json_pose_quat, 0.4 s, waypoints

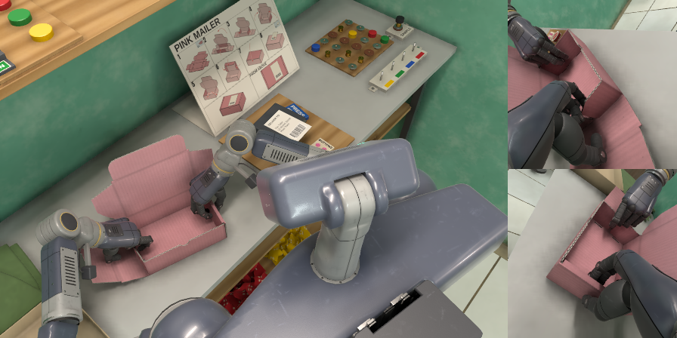R 480 -45 43, 0 -6 -100, 10 99 -6, 7, tips 15 34 123, 23 57 124, 6 57 123, -10 44 56, -22 42 51. L 498 183 29, 12 -2 -99, 18 98 0, 26, tips 16 -19 107, 16 -75 108, 6 -43 74, -10 -40 66, -22 -39 60. Base. Camera -184 289 1117, 52 -36 -78, -58 -81 -1
{"right": {"position": [0.480, -0.045, 0.043], "rotation": [0.001, 0.049, 0.998, -0.032], "gripper": 0.007, "thumb": [0.015, 0.034, 0.123], "index": [0.023, 0.057, 0.124], "middle": [0.006, 0.057, 0.123], "ring": [-0.010, 0.044, 0.056], "little": [-0.022, 0.042, 0.051]}, "left": {"position": [0.498, 0.183, 0.029], "rotation": [0.059, 0.088, 0.994, -0.006], "gripper": 0.026, "thumb": [0.016, -0.019, 0.107], "index": [0.016, -0.075, 0.108], "middle": [0.006, -0.043, 0.074], "ring": [-0.010, -0.040, 0.066], "little": [-0.022, -0.039, 0.060]}, "base": [0.000, 0.000, 0.000]}

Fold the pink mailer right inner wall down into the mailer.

{"right": {"position": [0.481, -0.046, 0.024], "rotation": [-0.001, 0.051, 0.998, 0.034], "gripper": 0.000, "thumb": [0.014, 0.043, 0.121], "index": [0.023, 0.055, 0.123], "middle": [0.006, 0.056, 0.123], "ring": [-0.010, 0.043, 0.056], "little": [-0.021, 0.042, 0.051]}, "left": {"position": [0.498, 0.184, 0.020], "rotation": [0.049, 0.090, 0.995, 0.003], "thumb": [0.016, -0.018, 0.106], "middle": [0.005, -0.044, 0.076], "ring": [-0.010, -0.041, 0.068], "little": [-0.021, -0.039, 0.059]}}
